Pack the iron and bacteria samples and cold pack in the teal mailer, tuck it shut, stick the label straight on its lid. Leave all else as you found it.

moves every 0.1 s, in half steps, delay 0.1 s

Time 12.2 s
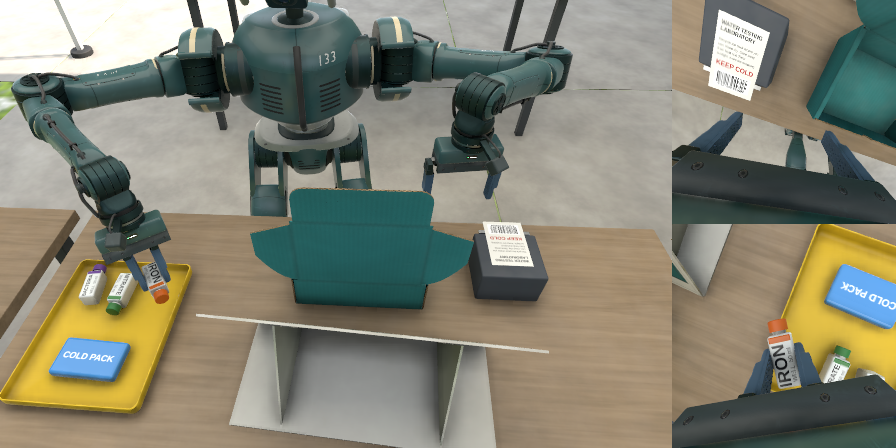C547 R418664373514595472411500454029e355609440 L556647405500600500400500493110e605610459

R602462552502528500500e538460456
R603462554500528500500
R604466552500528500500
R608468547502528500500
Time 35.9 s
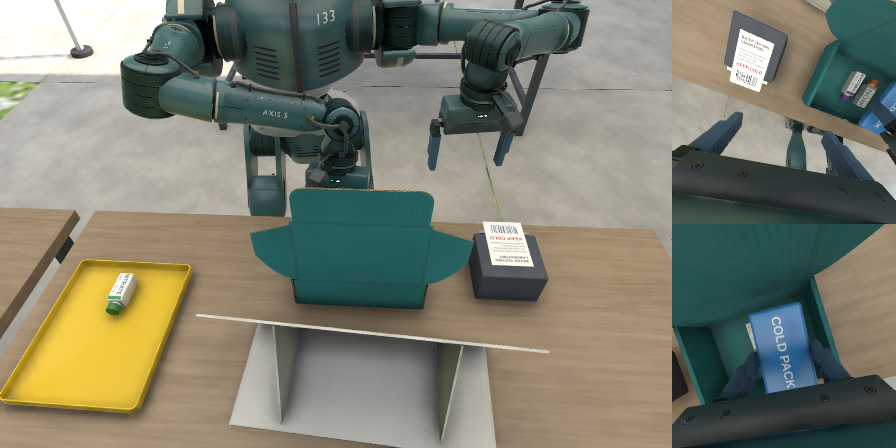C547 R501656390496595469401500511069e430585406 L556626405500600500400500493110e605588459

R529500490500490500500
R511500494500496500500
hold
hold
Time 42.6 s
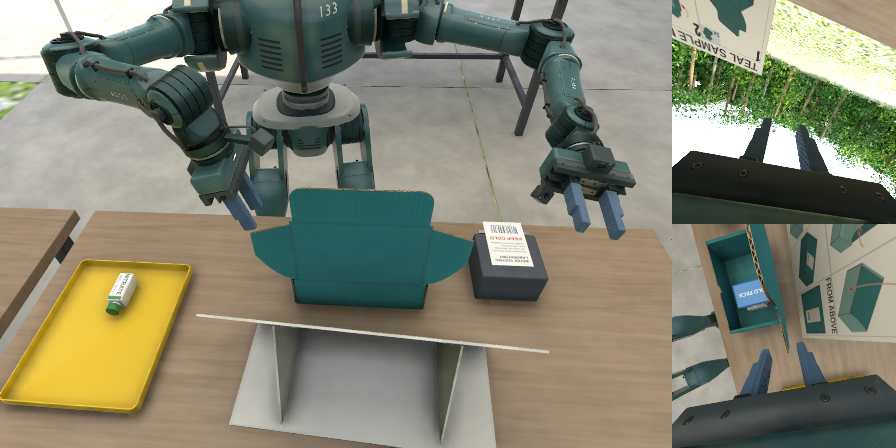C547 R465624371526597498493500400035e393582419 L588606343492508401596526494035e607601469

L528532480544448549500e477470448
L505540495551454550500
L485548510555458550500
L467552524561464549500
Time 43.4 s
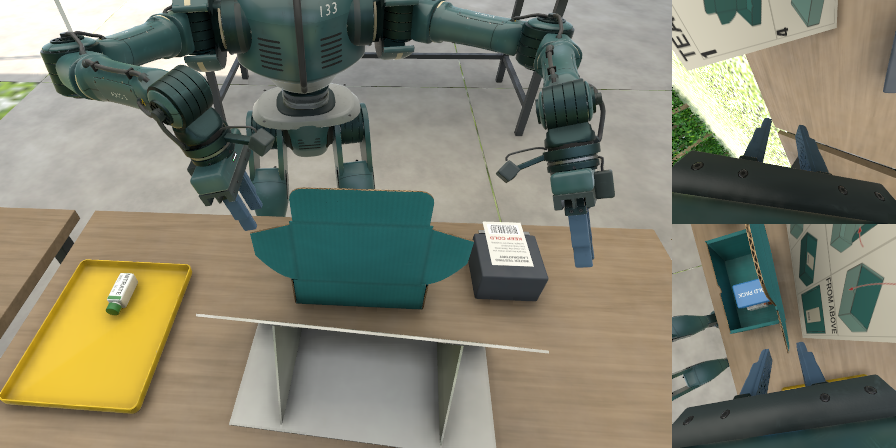C547 R465624371526597498493500400035e393582419 L581624347510582444544547576035e594592448

L421526560564484557500
L422516556560486559500
L426506552554486562500
L437498540548486559500e466508474
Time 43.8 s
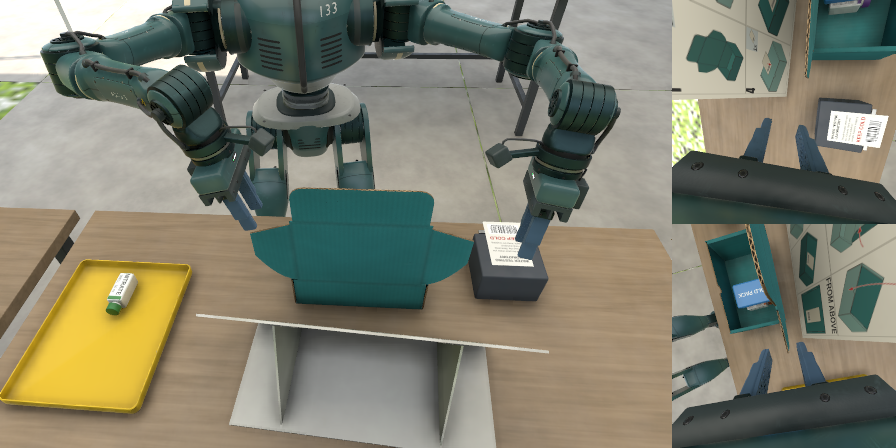C547 R465624371526597498493500400035e393582419 L565629359475595483520522596035e585593440

L451496528539486552500
L468494516525488537500
L483498510515492524500
L493496505507498511500
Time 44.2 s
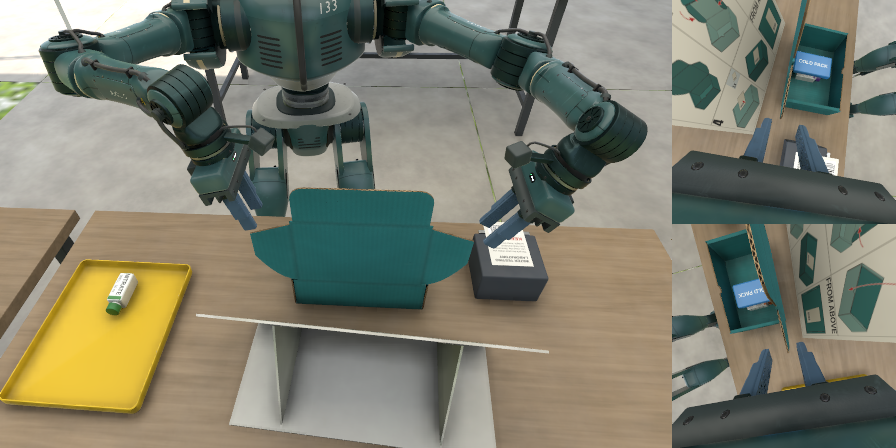C547 R465624371526597498493500400035e393582419 L556628365445584502507502600035e582595437

hold
L500500500500500500500
hold
R500500500 L500502498
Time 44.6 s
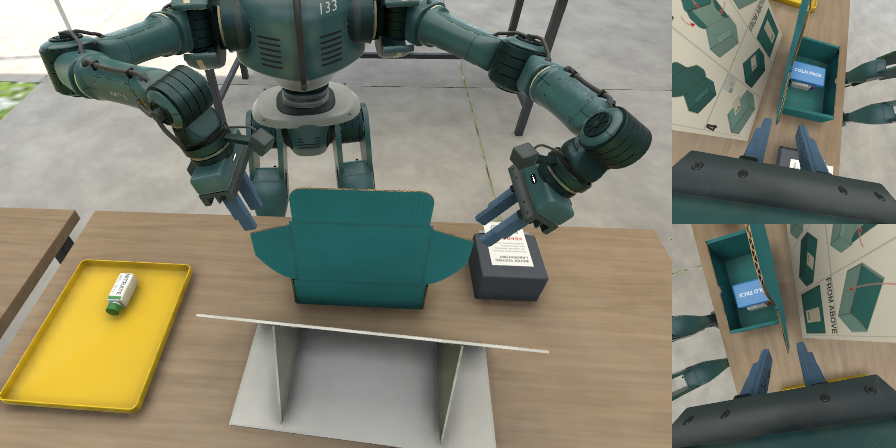C547 R465624371526597498493500400035e393582419 L555627365443582503507500600035e581595437

R498506498 L496502497
R496516499498502500500 L489506495
R498530500 L481512494498502500500
R502540500498502500500 L473518491
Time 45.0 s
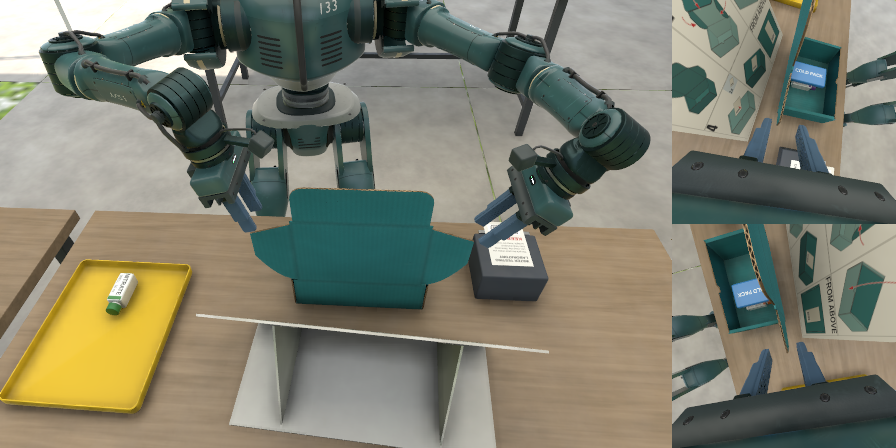C547 R465626371526597498493500400035e393582419 L554628365443582503506500600035e581596436

R508542499 L471528494
R510540499 L471534498500502500500
R508530499 L476534501
R506520499 L480526501
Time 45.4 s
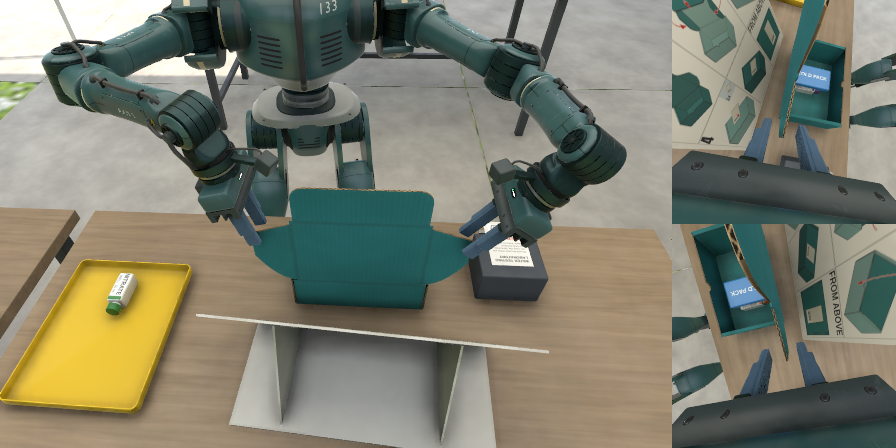C547 R466635371526597497492499400035e393587418 L548634363443582504508501600035e579600436

R502510500 L486520502
L492512501
hold
hold
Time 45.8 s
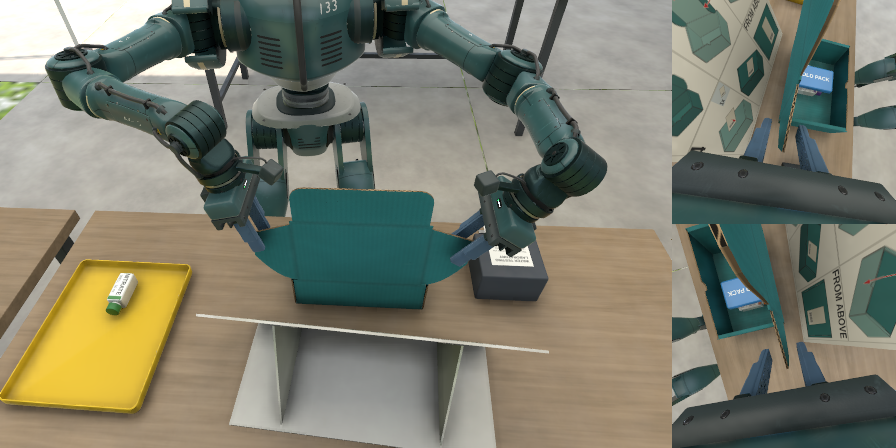C547 R467637371526597497492499400035e393588418 L545638364443582504508501600035e579602436

R500498500500500500465 L500500500500500500465
hold
hold
hold
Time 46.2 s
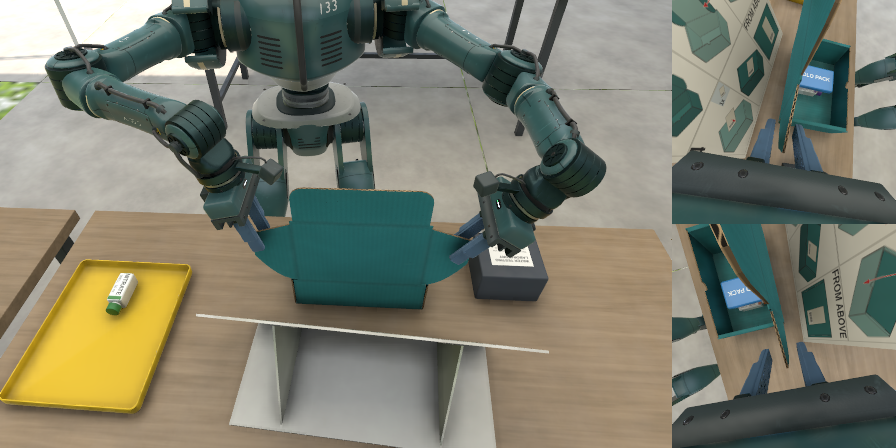C547 R467636371526597497492499400035e393588418 L545638364443582504508501600016e579602436

hold
hold
hold
hold
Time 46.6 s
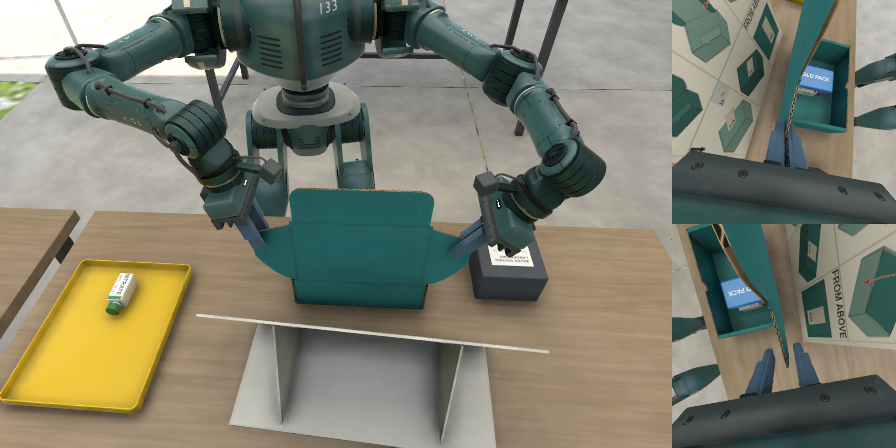C547 R467636371526597497492499400018e393588418 L545638364443582504508501600002e579602436

hold
hold
hold
hold
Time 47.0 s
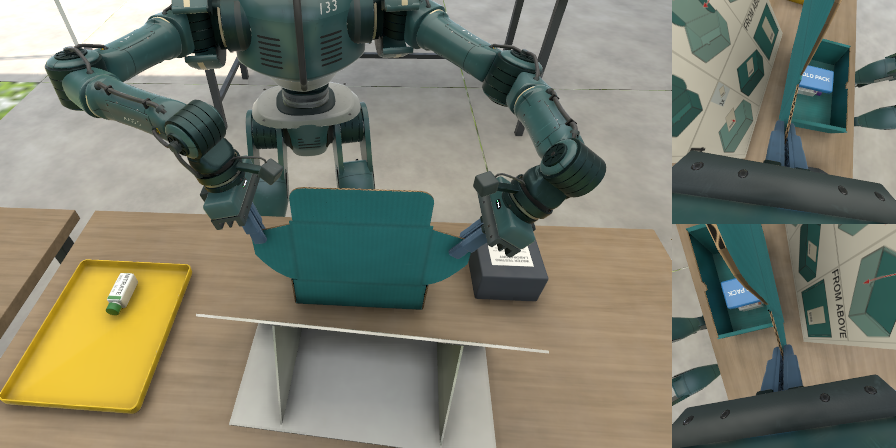C547 R467636371526597497492499400002e393588418 L545638364443582504508501600002e579602436

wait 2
R500500502500506500500 L500500502500494500500
R500500504500512500500 L500502504500488500500
R503502508500522500500 L499502508500476500500
R503502512500534500500 L498502512500466500500
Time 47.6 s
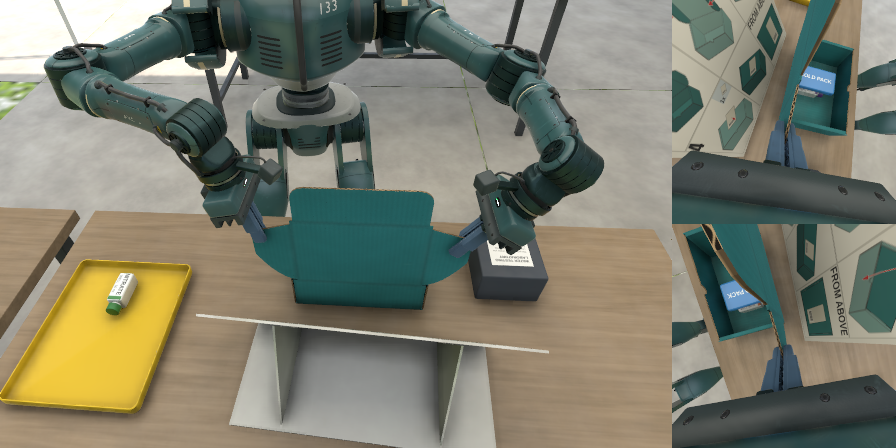C547 R467636371525597495486499401002e392588419 L545638364443582500502502600002e582602438

R506502515500544500500 L498502516500458500500
R506502517500550500500 L497502521500454500500
R510502517500552500500 L493502521500450500500
R510502517502554500500e502482502 L491502521500448500500
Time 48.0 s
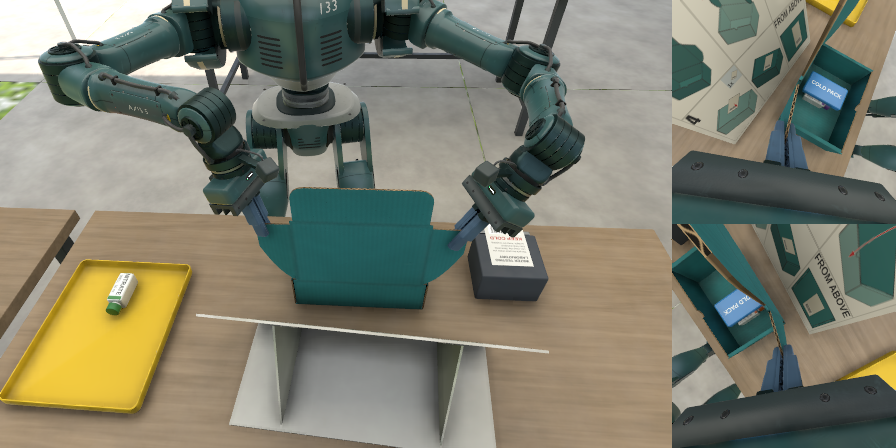C547 R468636375522596486452498412002e390586420 L545638368446581479466502594002e595605451

R512502515502554500500 L488502520500448500500e536492548
R512502515500552500500 L488502518500450500500e529488541
R514502514500552500500 L486502518500450500500
R516502514500552498500 L486504516498450500500
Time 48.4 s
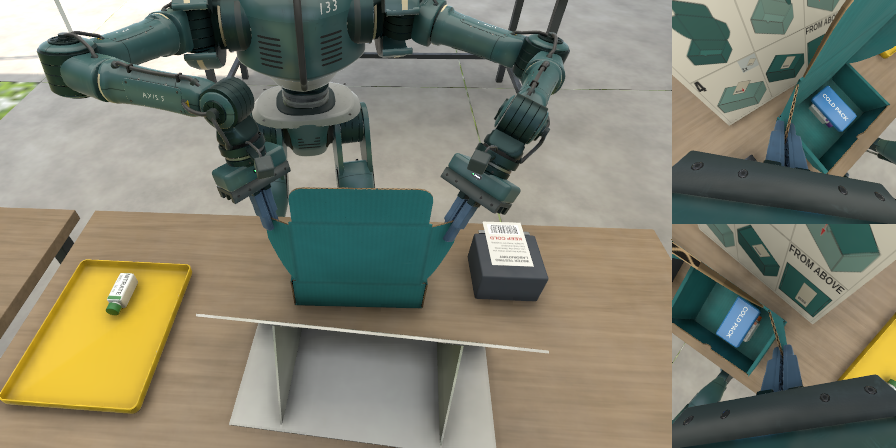C547 R471636379516596478423498436002e392582419 L542638372457581460434502575002e601604459

R516504514498552498500 L484504516496450500500
R518506514494552499500 L484506516494450503500
R518506516492552499500 L484508518490450503500
R518508516490550497500 L482510518488452503500
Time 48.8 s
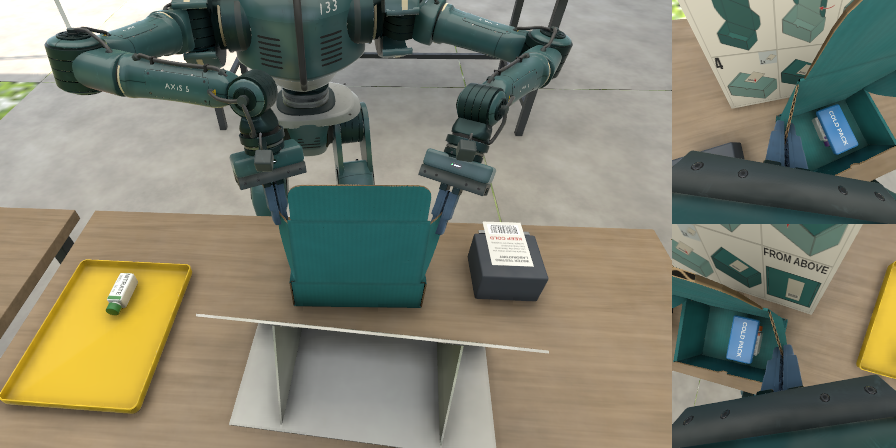C547 R475637382508594468405497469002e397580418 L539639376473578443411503546002e603604463

R518510518485548496500 L482512520485452506500
R517512520481546494500e539486493 L484514520481454508500
R517516524475544495500e545488492 L485518522475458511500
R515520524471540494500 L487522524469464512500
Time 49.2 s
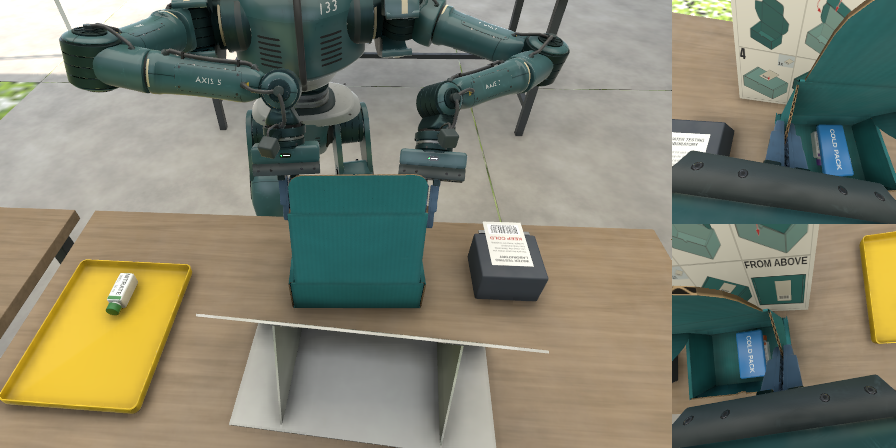C547 R479639386498588453400499502002e405578416 L535641381491567426401502514002e603608463

R514528529463532495500 L491530525463470513500
R510534531457522497500 L495536527457480513500
R506538531454512502500 L499542526453488510500e501554536
R503542528454506504500 L501544526455494508500
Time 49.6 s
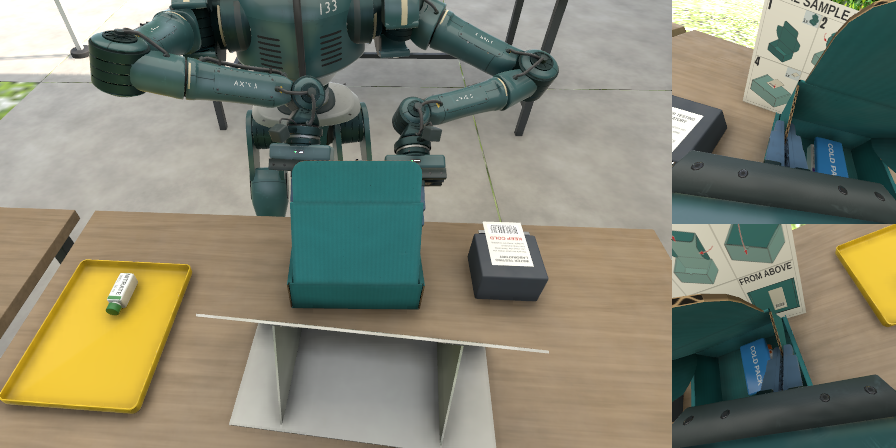C547 R481646392491569428402506517002e417581414 L534647386499539408400495499002e602619468

R501540522458504503500 L503542522460498505500
R500536516464502504500 L502540518466500504500
R501526510474502503500 L501532512476500503500
R501516506484502502522e537516503 L501522508486500502500
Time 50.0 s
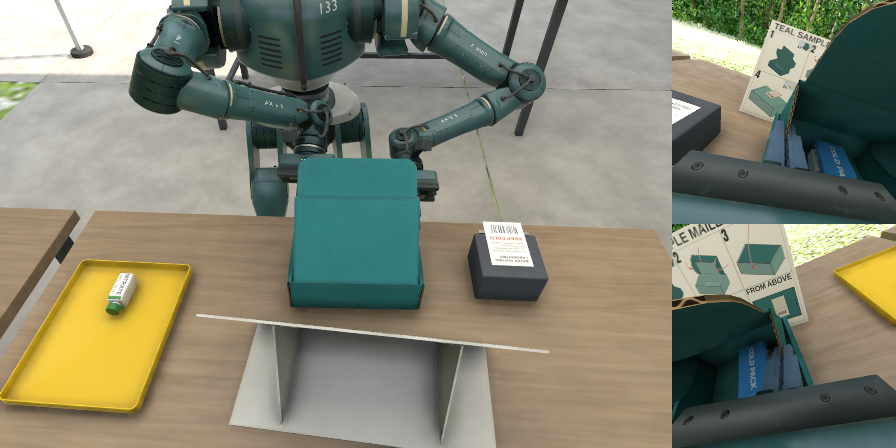C547 R481653396490546412402510516002e430588413 L534653390499512401400492500002e601629474

R500508502494502503500 L500514504
R500502500
hold
hold
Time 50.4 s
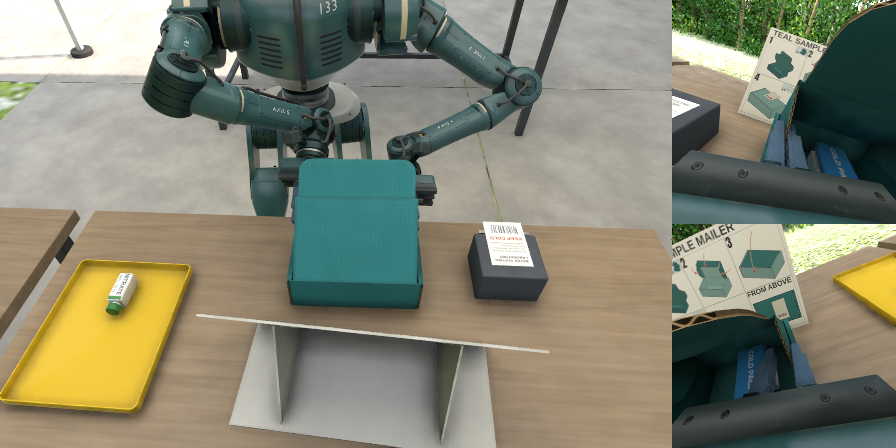C547 R481654397489544411402509516024e433589414 L534654390499509400400491500002e600630474

hold
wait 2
R501496506
R502492516
R504484532
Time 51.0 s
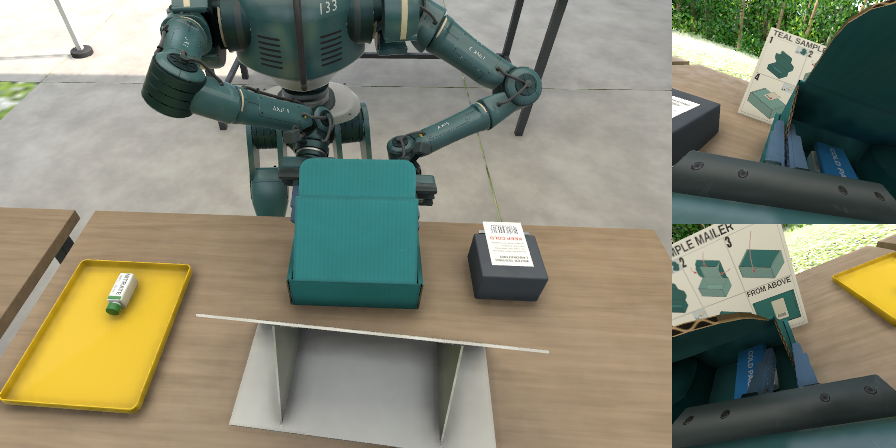C547 R481653397489544411402509517024e433589414 L534654390499509400400491500002e600630474

R502478544500498500528
R475472543500496504500
R445464531503492512500e462464499
R438446508507482525500e440422505
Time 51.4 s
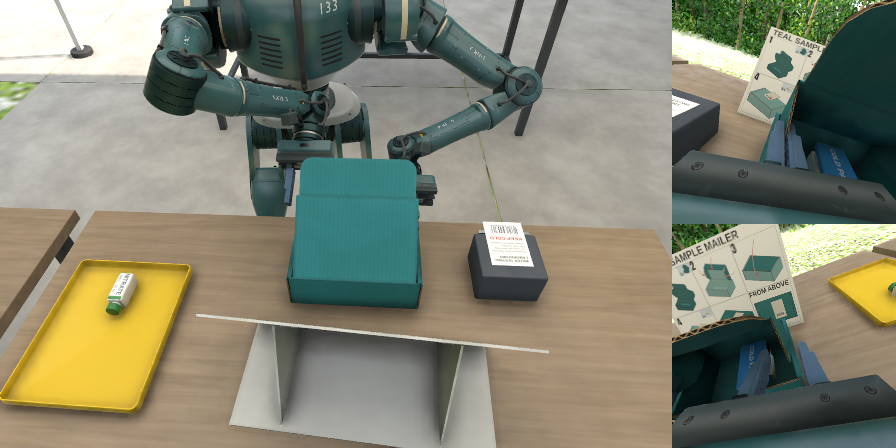C547 R478648406490544411401507514044e433588414 L534654390498509400400491501002e600630475

R446428489511472537500e435374526
R455420479513468543500e423362542
R459420479514468545500e410388552
R469426480514468545500e406424550
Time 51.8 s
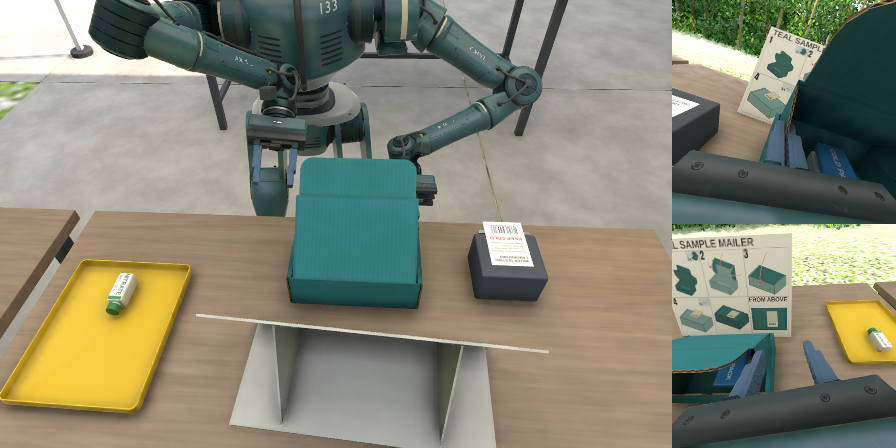C547 R466631403496550413403476491052e414560421 L534654390499509400400491501002e600630475

R481432480514466545500
R500442482514466545500
R516454482512466545500
R536466483512468545500
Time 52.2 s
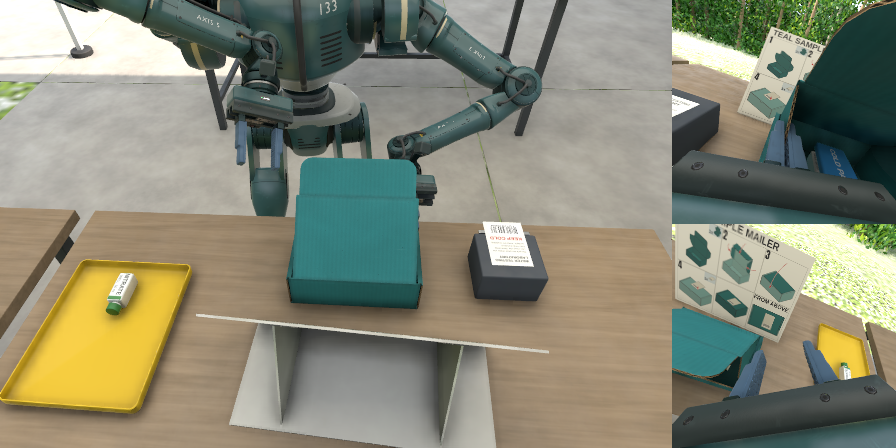C547 R465619399499557418421449465052e402550430 L534654390499509400400491501002e601630475

R553476485514468545500
R571488487514466545500e563476502
R585500489514466545500e582484498
R597506490512466545500e598496494
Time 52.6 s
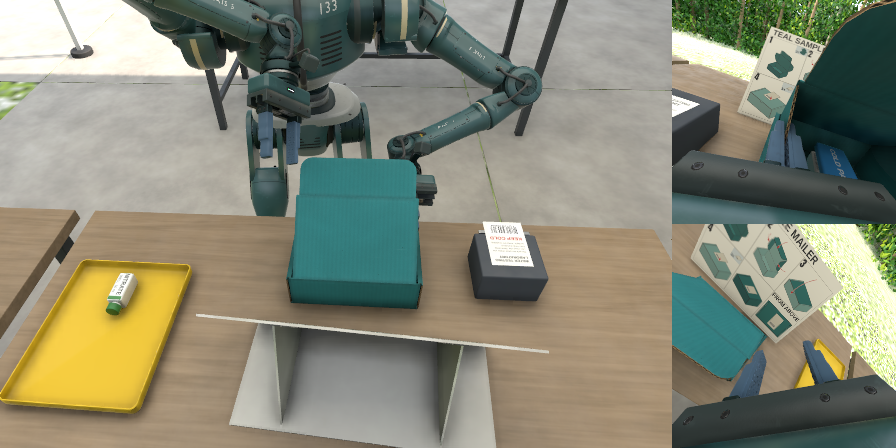C547 R479616396498565424452433444052e414545431 L534654390499509400400491500002e600630475

R604510491512466545500e602508493
R600514495511466543500e600514495
R591520501511470537500e590520497
R560524513507480523500e564516500
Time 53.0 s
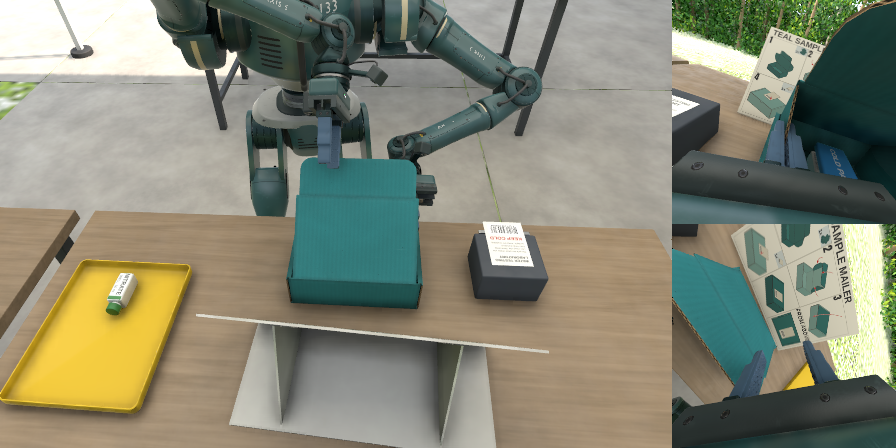C547 R500619395494570429488429431052e435548430 L534654390499509400400491501002e600630475

R527530523503492510500
R505534526500498502500
R501538524
R501540520
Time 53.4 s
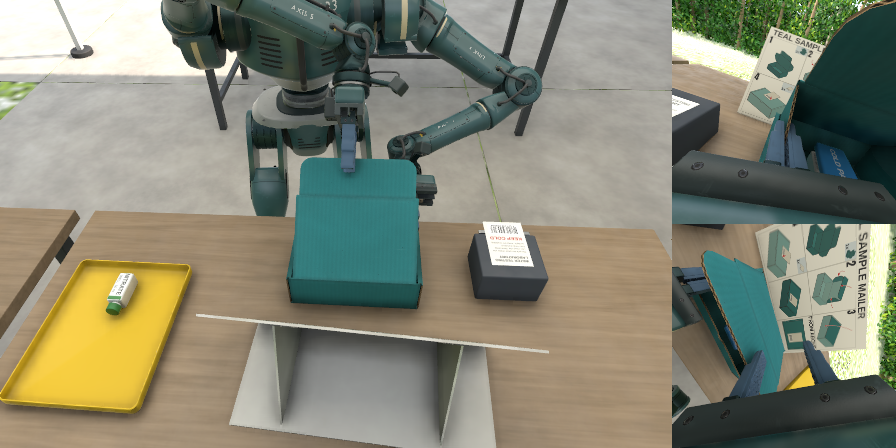C547 R503626400494571429494429430052e441550430 L534654390499509400400491501002e600630475

R501544512
R500550502
R499552492
R498544484
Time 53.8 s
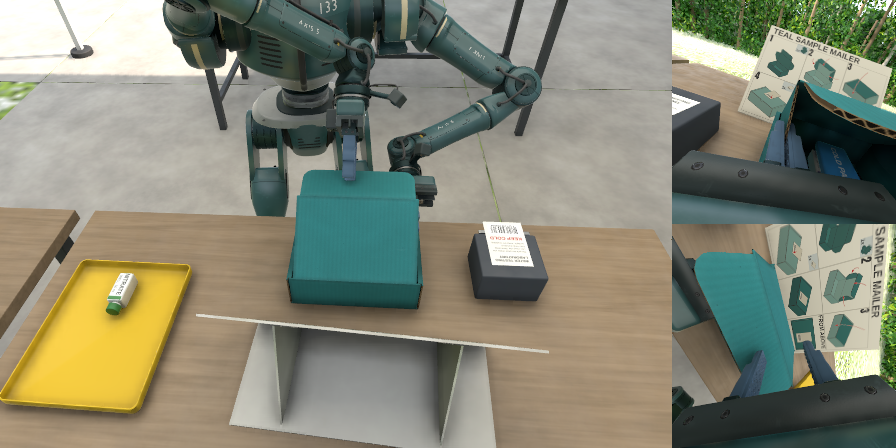C547 R504634402494571430494429429052e445554428 L534655390499510400400491500002e600630475

R496536480e509516493
R495534478
R495530478 L498496502506502503522
hold
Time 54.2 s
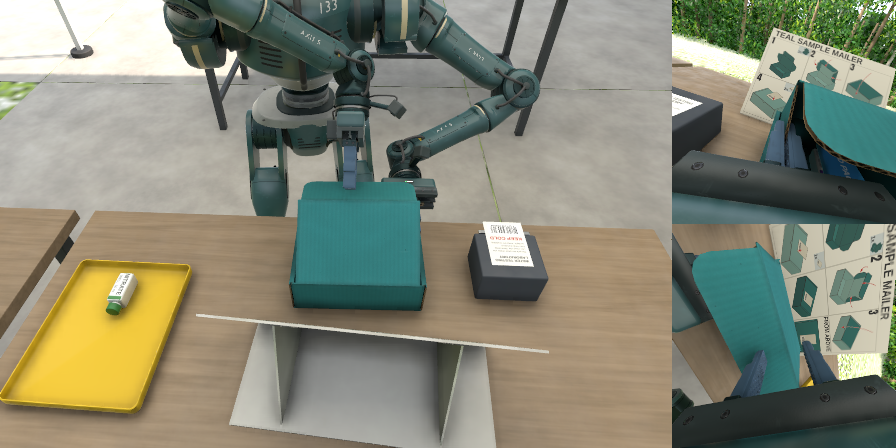C547 R504637401495572431494430428051e445556428 L535656390501507400400492499005e600631474

hold
hold
hold
hold
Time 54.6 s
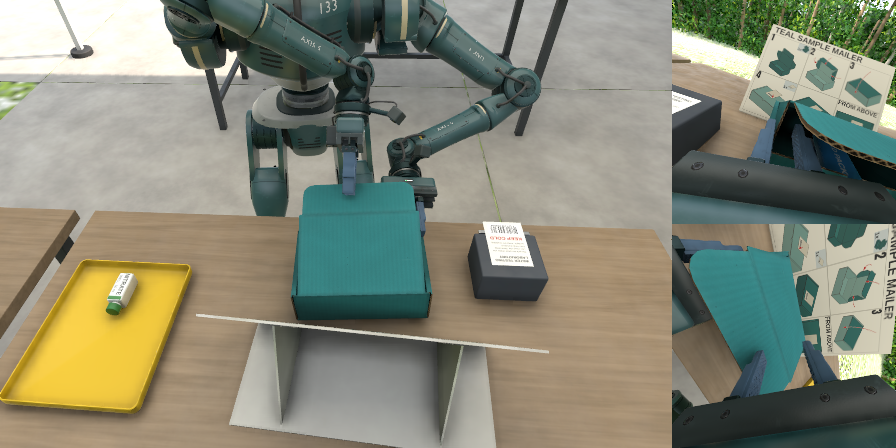C547 R504639400495571430494430429051e446557427 L534656390499510401400491500025e600630474

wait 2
R497504494
R497498494
R498488496
R500476498500500500500
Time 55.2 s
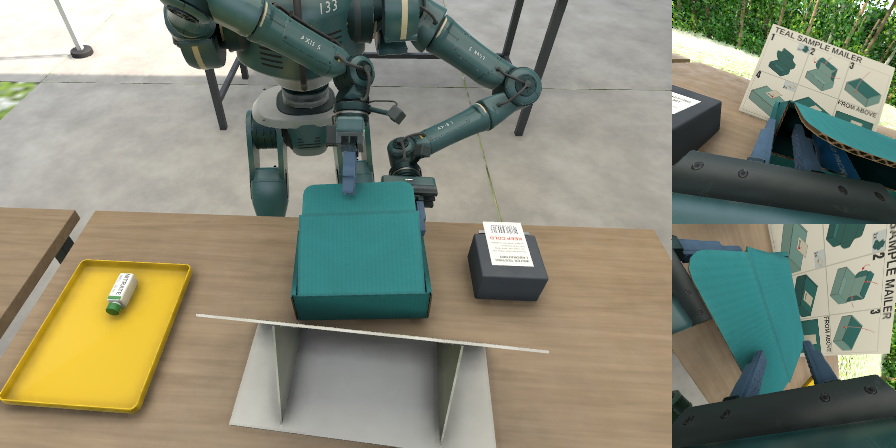C547 R504638399494571430494430429052e445556427 L534655390499510401400491500025e600630474

R500462502
R500452504
R501450506
R500454504
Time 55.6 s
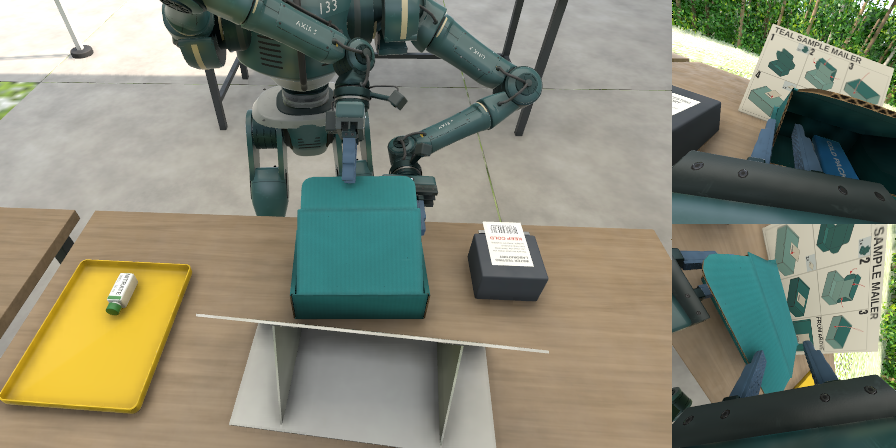C547 R504630400494571430494430429052e443553429 L534655390499511401400490500024e600629475

R500466502e491480511
R500478502e495486511
hold
hold
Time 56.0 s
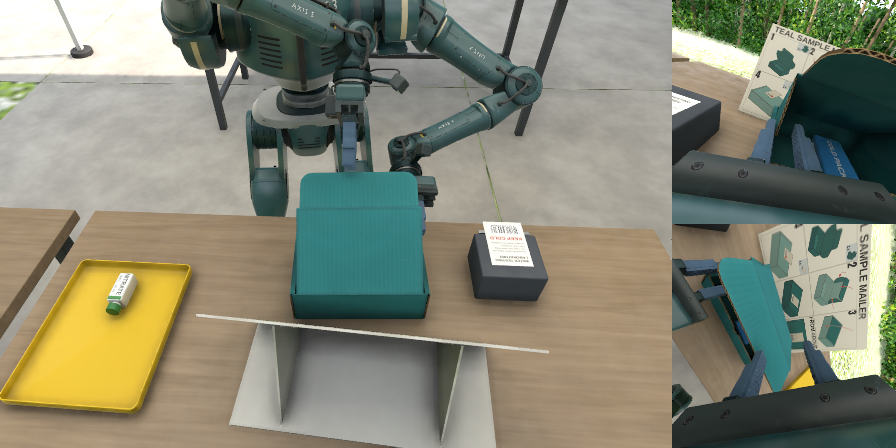C547 R504623401494571430494430429052e441549431 L534655390499511401400490500024e601630475

hold
hold
R500500500 L499502494502498498500
L499506488503498496500
L496506484503498494500
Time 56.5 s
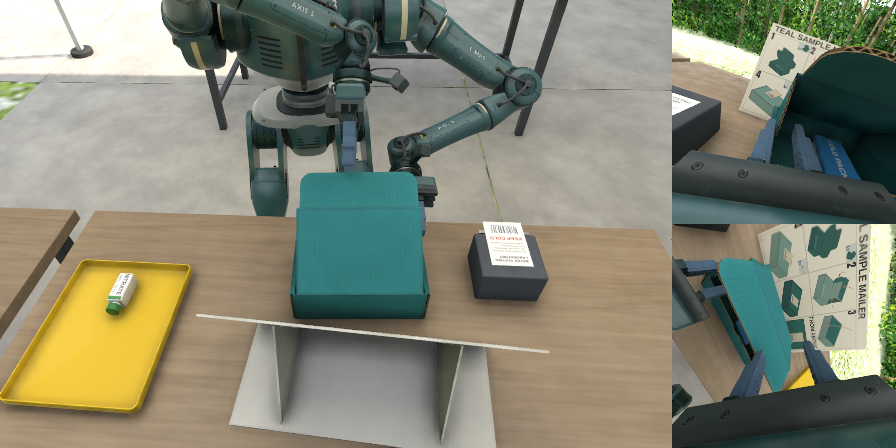C547 R504623401494571430494430429052e441549431 L534656389500512401400492499024e600630474

L496506486505496495500
L499504492504498498500
hold
hold
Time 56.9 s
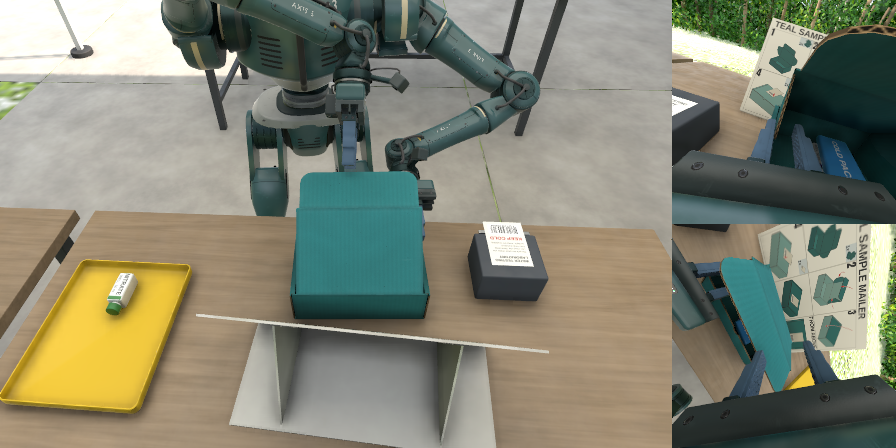C547 R504623401494571430494430429052e441549431 L534656387502514401400495498025e599631472

L498500500500500500476
hold
hold
hold
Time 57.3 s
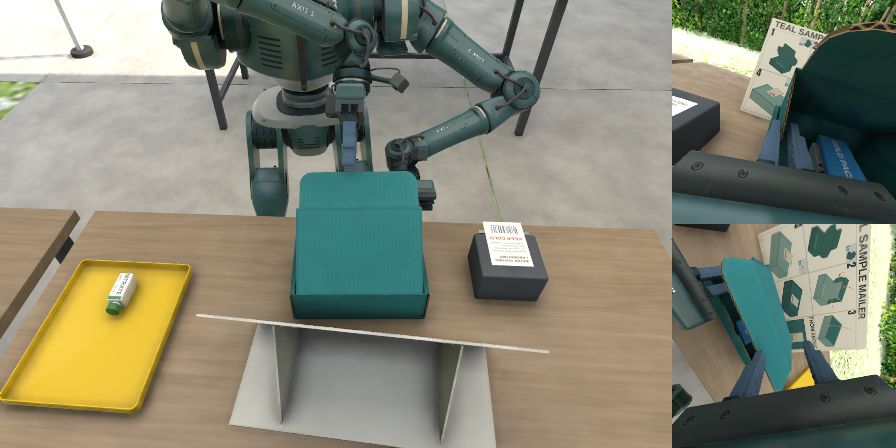C547 R504623401494571430494430429052e441549431 L534656387502514401400495498003e599631472

hold
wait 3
R500498500 L502500502
R500496500 L502500504
R500494500 L503498510500504502500
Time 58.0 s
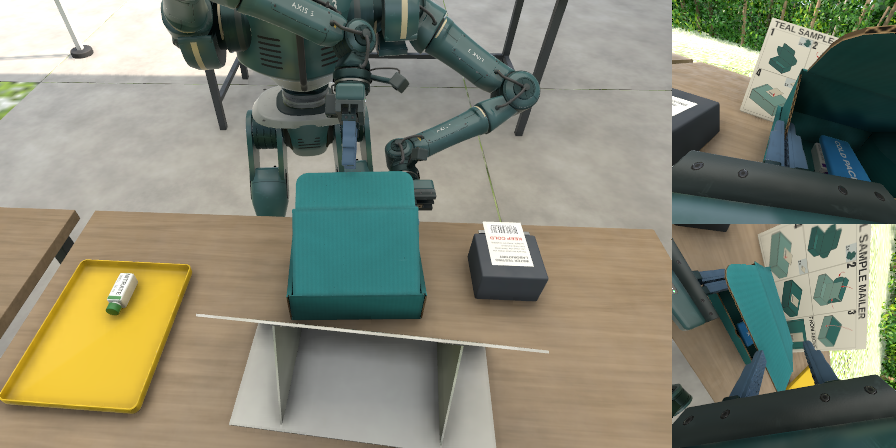C547 R504623401494571430494430429052e440549431 L534656387502514401400495498002e599631472

R500490500 L504496516
R500488500 L504496518498506502500
R500490500 L504494516498506502500
R500494500 L501496510
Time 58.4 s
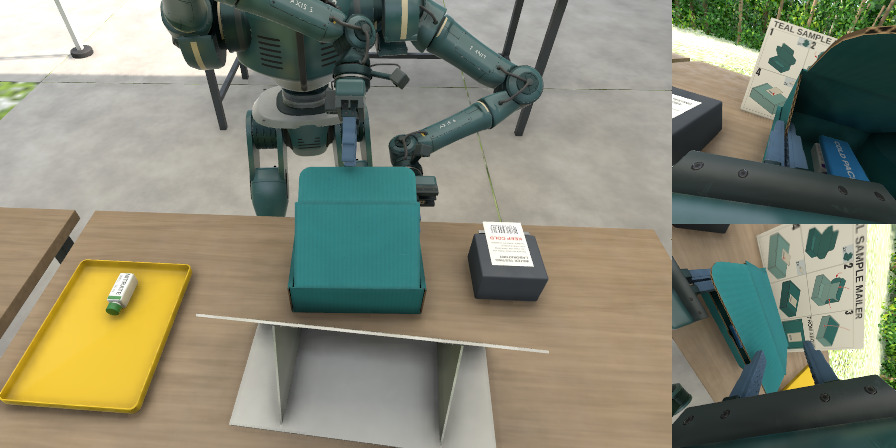C547 R504621401494571430494430429052e440548431 L535656391497514401400494502002e602628475

R500496500 L501496506
hold
L500498502
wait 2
R498502500
